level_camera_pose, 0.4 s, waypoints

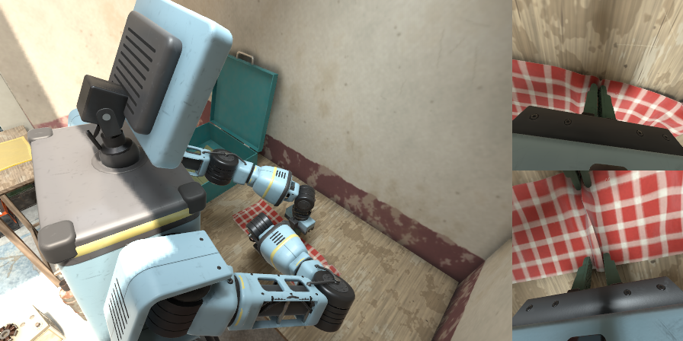R 73 901 557, 22 96 18, 64 0 -77, 22. L 176 905 637, -4 100 -4, 63 0 -78, 4. Base. Camera 924, 1 66 75, 100 -2 0
R518725389522596518564500423022 L544726409496600496563500422004 B500500500

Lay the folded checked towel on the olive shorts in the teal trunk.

R519725389522596518564500423032 L544726409496600496563500422000
